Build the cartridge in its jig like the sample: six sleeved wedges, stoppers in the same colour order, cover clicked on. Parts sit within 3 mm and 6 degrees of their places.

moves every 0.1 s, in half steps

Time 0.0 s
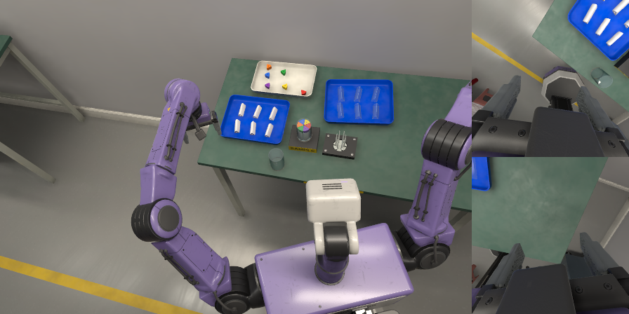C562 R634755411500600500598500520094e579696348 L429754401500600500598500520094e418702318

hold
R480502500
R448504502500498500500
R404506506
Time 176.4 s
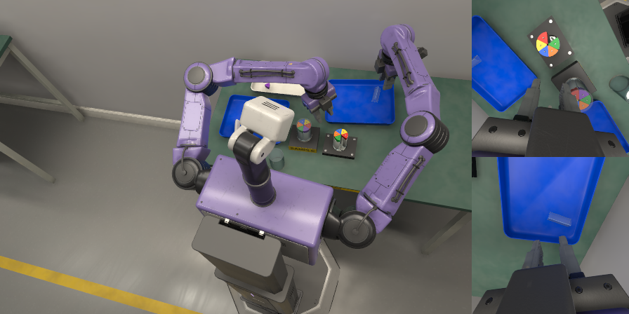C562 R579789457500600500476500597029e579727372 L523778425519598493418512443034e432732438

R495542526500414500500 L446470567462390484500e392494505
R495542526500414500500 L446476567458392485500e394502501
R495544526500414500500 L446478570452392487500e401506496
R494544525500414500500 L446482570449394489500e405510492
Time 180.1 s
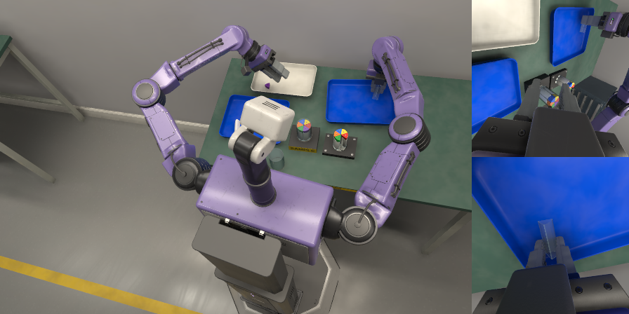C562 R577809466500600500406500535021e575745382 L494773463566570473565429473034e387739433

R442428484506546524500
R416440479506568534500e535460457
R402456475503578540500
R395466473499582544500
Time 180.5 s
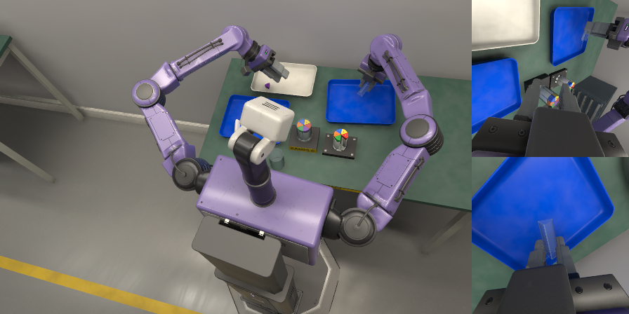C562 R565800463485599506424485563021e580738376 L493773463566570473565429473034e387739433

R394470474494584548500
R392470472491584550500
R392470472485582552500
R392470472482578555500
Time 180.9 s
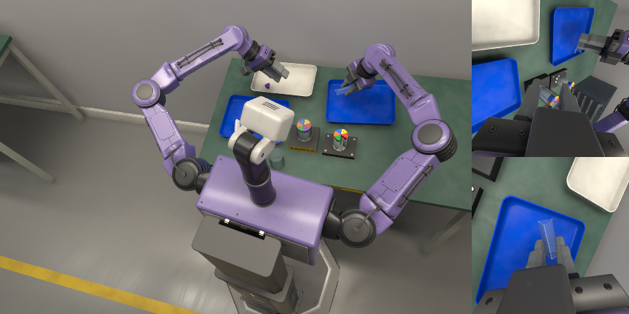C562 R545794458461591516474472593021e585733369 L493773463566570473565429473034e387739433

R394468474477576556500 L503500498
R394468474473574556500 L521496491
R398468473469570557500e518496474 L545492480
R413472476471558550500 L575492470501502502500
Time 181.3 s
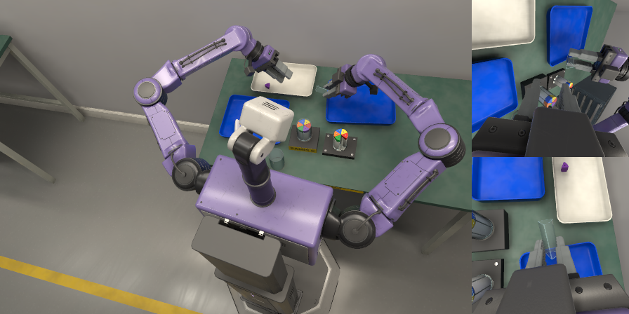C562 R527789454442578524522487597021e588730364 L498772461566570473565429473034e389738433

R432478482475544542500 L592496462503502500500e560484522
R459486489485526527500 L590514463e560492522
L575532470e548504519
L556540477
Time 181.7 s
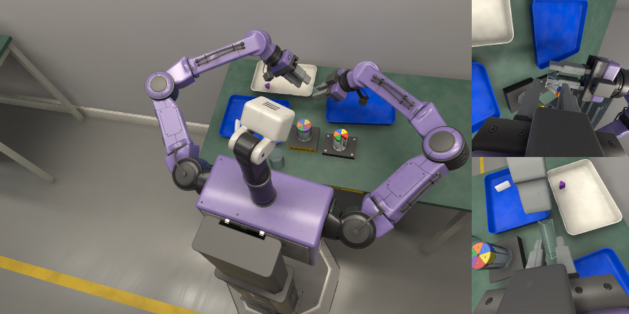C562 R520786452435571527538499592021e589730362 L512775455565571473565430471034e399736437

L539536482
L524524489
hold
hold
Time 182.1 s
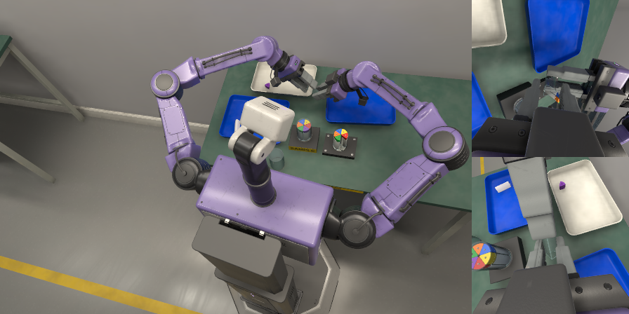C562 R520786452435571527538500592021e590730362 L516779453565571473565429471034e402737438

hold
L500500500500500500481
hold
hold
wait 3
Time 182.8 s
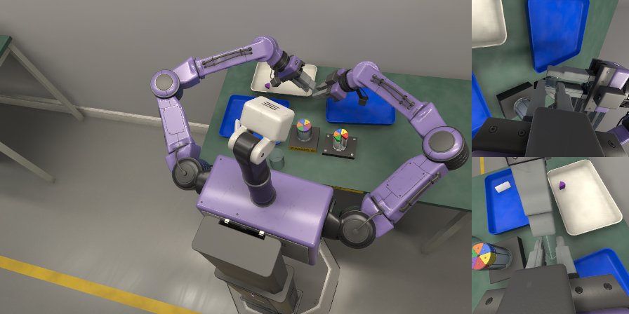C562 R520786452435571527538500592021e590730362 L516779453565571473565429471018e402737438

R500500500500500500513
hold
hold
hold
R508492497 L500502500508508501500
